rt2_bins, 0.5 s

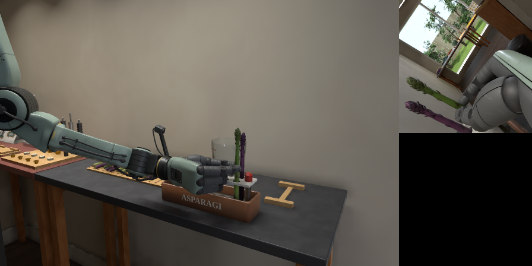R 59 -617 133, 16 -99 0, -98 -16 -10, 0, tips 19 45 149, 21 70 151, 8 53 78, -13 51 69. Base. Camera -639 -500 354, 98 -5 -18, -5 -100 0

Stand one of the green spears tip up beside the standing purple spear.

0 128 128 116 128 128 128 255 128 128 128 128 128 128 128 128 128 128 128 128 128 128 128
